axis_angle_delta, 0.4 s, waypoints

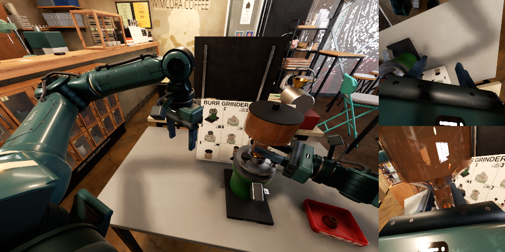R 483 -4 245, 18 98 1, 98 -18 0, 42. L 366 211 266, 0 1 -100, 21 98 1, 70. Base. Head 29 35. Camera 107 42 529, 72 39 -57, 48 -88 0

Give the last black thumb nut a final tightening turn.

right position: 0.1 -0.2 0.0; rotation: 0.96 -0.28 -0.07 0.1; gripper: 3.2
left position: 0.0 0.0 0.0
base: 0.0 0.0 0.0
head: -0.1 -0.1
